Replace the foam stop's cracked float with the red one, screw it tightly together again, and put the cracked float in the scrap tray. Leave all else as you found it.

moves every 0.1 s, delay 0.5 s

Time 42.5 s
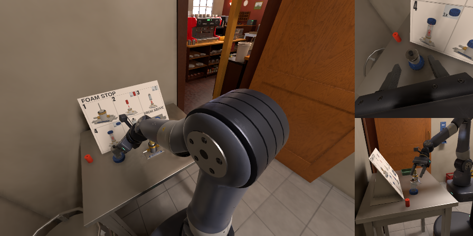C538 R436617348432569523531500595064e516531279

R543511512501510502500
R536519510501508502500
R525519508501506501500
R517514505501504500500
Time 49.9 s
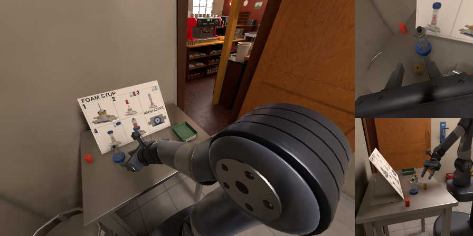C538 R441623334424558529536500593048e523530271

R455512506498517498500
R458521504498514497500
R464526504498511497500
R470529503497510497500
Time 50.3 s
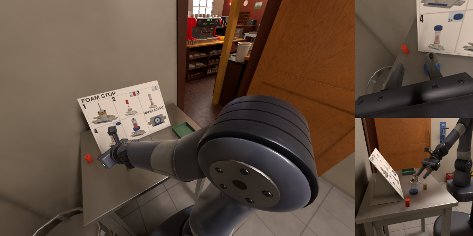C538 R421616337431555546555500583048e519530274

R479525502497508498500
R488516501498504499500
R494508501499502499500
hold
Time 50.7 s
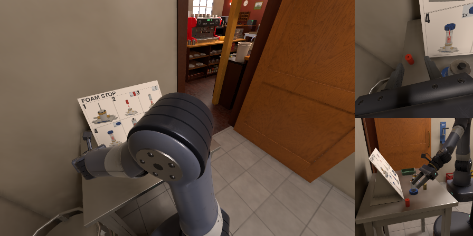C538 R402623340446559559573500568048e498534281

hold
hold
hold
hold
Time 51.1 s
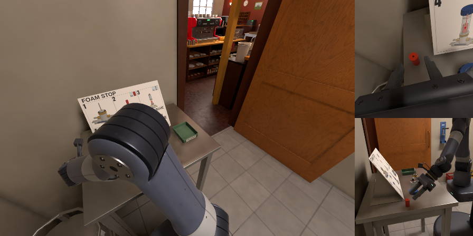C538 R394632341454563562580500560048e482540285

hold
R501498500
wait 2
R501500501
R499503504
R496508508499500501500
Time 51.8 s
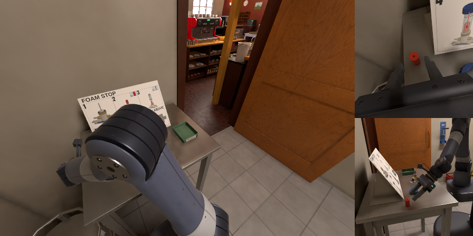C538 R393633341454564562580499560048e481540285

R493512512
R491514514
R492512513
R494509509
R498504505
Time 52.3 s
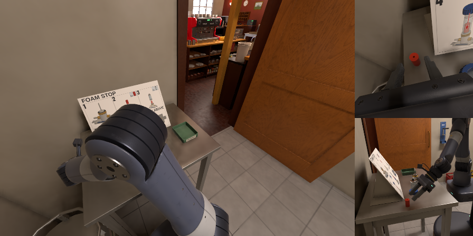C538 R393633342454564562580499560048e481541285

hold
hold
R501499499500500500460
R501499499500500500460
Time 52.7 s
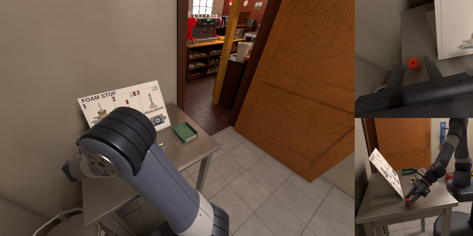C538 R389639347454564562580500560048e475545289

R501499500500500500460
R501499500500500500466
hold
hold
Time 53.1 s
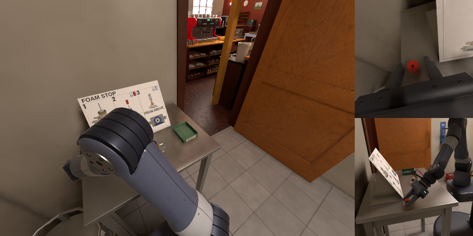C538 R388640348454564562580500560048e474545290

hold
hold
R501493500
R501485500
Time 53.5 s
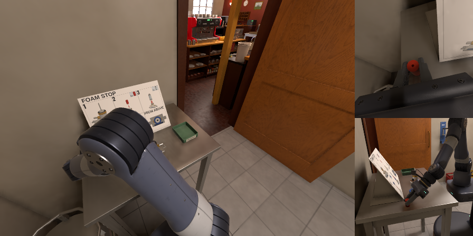C538 R389640348454564562580500560023e474545290

R505474501501499501500
R510466503502499502500
R522463505503498503500
R533464507505496504500
R539467509505496504500
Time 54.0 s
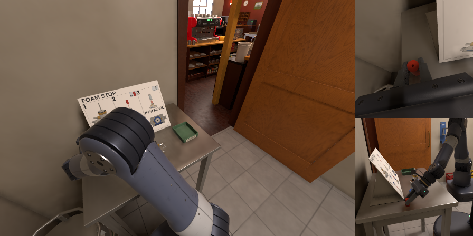C538 R389638348454564562580500560022e474545290

R542469510505496505500
R543473510505495505500
R545476509505495504500
R547479509504495503500
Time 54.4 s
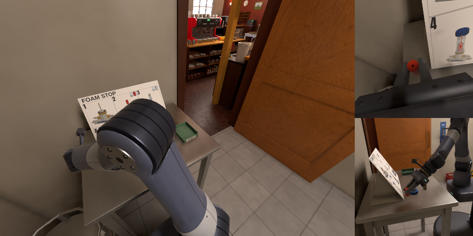C538 R395624350450560563578501562022e484539287

R546482510502494502500
R547484510501494501500
R545487509500494500500
R534491506498495498500
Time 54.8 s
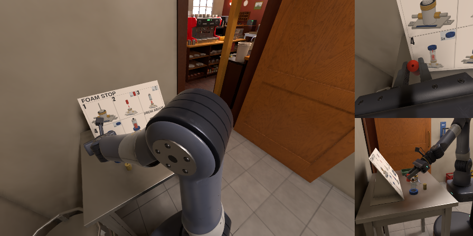C538 R413611353441551563573501568022e504532282

R522497504496498495500
R517500504495499494500
R517501504495499493500
R517500503495498493500
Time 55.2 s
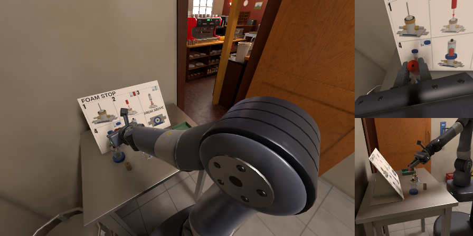C538 R433603357434547559567500574022e520530273

R517499503495498494500
R526501505496498495500
R539504508498496497500
R541508508500496500500
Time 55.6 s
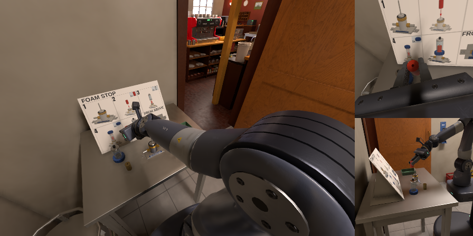C538 R444602358436555553564500577022e525531267

R533513507500497501500
R520516504500498500500
R508515502
R502510500
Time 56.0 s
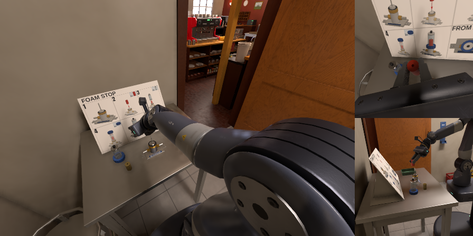C538 R454603360439564547561500579022e525531265

hold
R500500500
hold
hold
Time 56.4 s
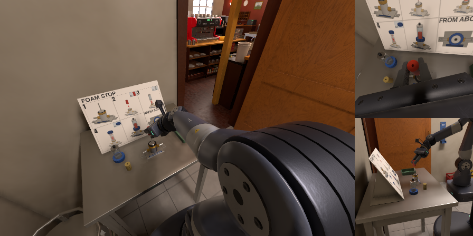C538 R466608362436563544557501582022e523531265

hold
hold
R500500500
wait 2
R500500500
R500501500
R500501499
R500502499
R500504499
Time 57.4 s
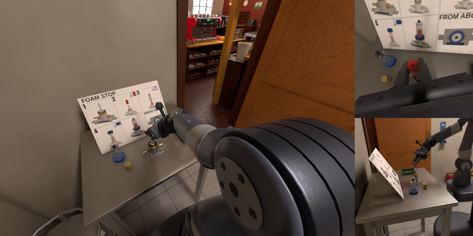C538 R466610362436563544557500582022e523531266

R501505500
R501505500
R500506500
R500505500
R500505500
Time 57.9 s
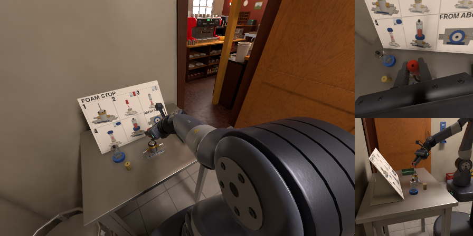C538 R466611362436563544557500582022e523531266

R500505500
R500505500
R500505500
R500506500
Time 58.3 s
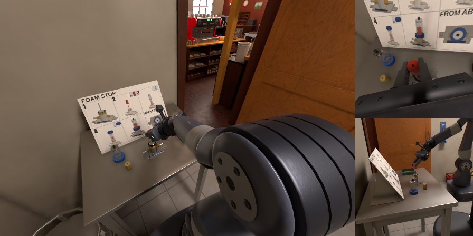C538 R466613362436563544557500582022e522530268

R500505500
R500505500
R500505500
R500505500
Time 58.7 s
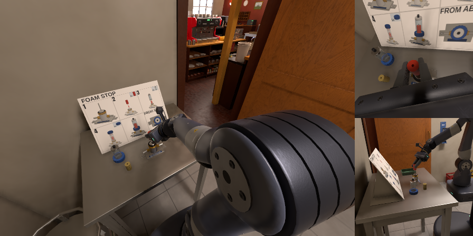C538 R466615362437563544557500582022e522530269

R500505500
R500505500
R500506500
R500506500
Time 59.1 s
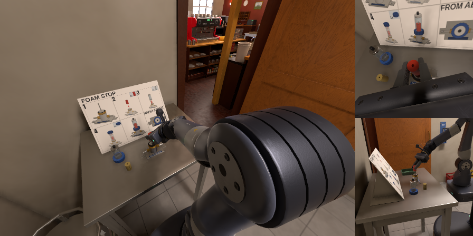C538 R466618362437563544557500582022e521530271

R500505500
R500505500
R500505500
R500505500
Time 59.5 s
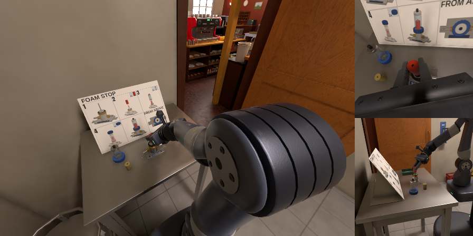C538 R466620362436563544557500582022e521530273

R500505500
R500504500
hold
hold
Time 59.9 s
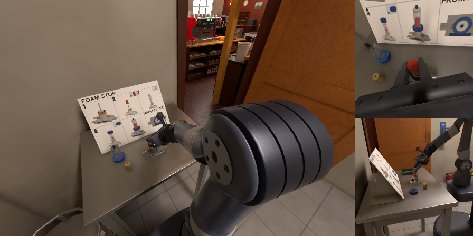C538 R465622362436563544557500582022e520530275

R500500500500500500500
hold
hold
hold
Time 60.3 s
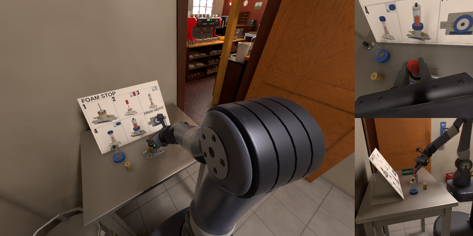C538 R465624362436563545557500582022e520530276

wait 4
R500500500500500500511
hold
hold
hold
R501499500500500500514
R503498499
R506496497
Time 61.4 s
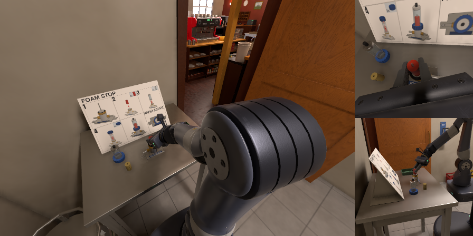C538 R465624362436563545557500582028e520530276

R511488493499500500500
R515477489
R503473486500497499500
R483476484499493498516
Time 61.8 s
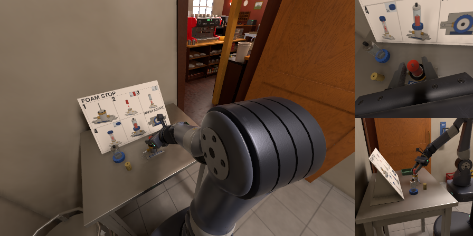C538 R465624362436563545557500582042e520530276

R466485486499490498500
R457496487499489498500
R453505488498488497500
R452510488498488497500
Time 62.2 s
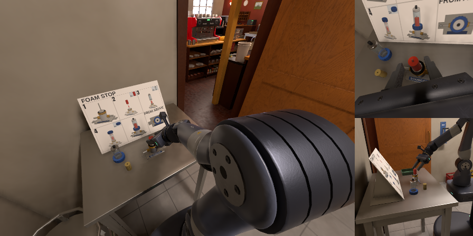C538 R470618359436563544557501582047e522530267

R458514490499490498500
R465517491499492499500
R474515493499494499500
R484510495500496500500
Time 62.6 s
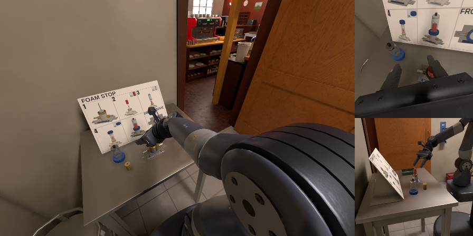C538 R457612353434566535546500589064e524531265

R493505498
R498502499500499500500
hold
hold
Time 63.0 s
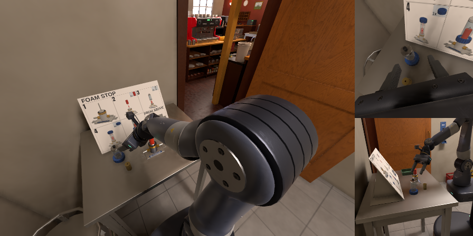C538 R439617348432569523533500594063e518530277

R497503501
R493508502
R487514503
R483518504
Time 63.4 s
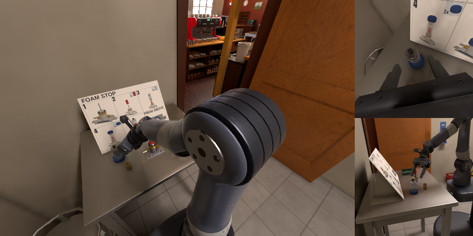C538 R434620347431570521529500596063e515531280

R483518505
R485516505
R489512503
R492508502
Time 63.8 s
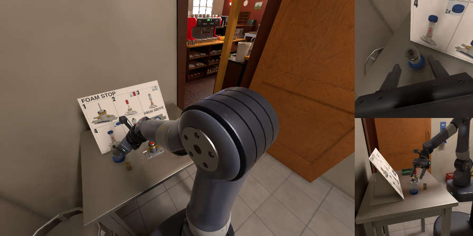C538 R432622348431570520529500596063e514531282

R496504501
hold
hold
R501499500500500500460
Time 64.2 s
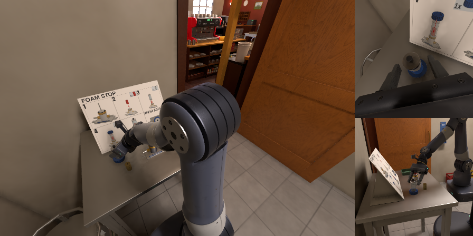C538 R425630350432570521529500596063e506533290

R501499500500500500460
R501499500500500500460
R501499500500500500460
R501500500500500500460
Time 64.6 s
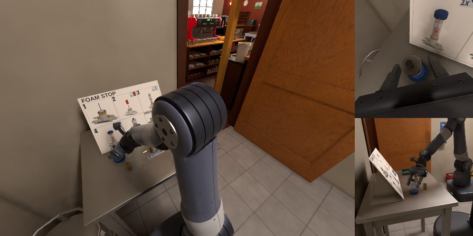C538 R423632350431570521529500596063e504534292

hold
hold
hold
hold
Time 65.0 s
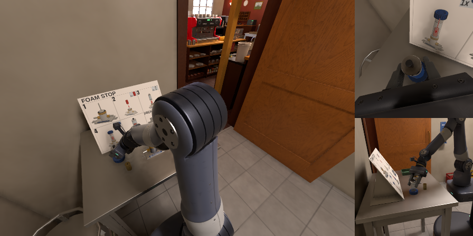C538 R423632350432570521529500596039e504534292

R501493500
R501485500
R504473501
R510464503500502501500
R522460507500504501500
R532461510500506500500
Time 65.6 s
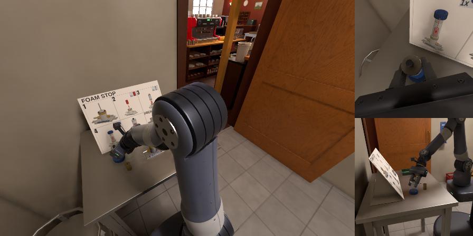C538 R423632350432570521529500596035e504534292

R539464511500508500500
R542468512500510500500
R544471514500511500500
R545474514500511499500
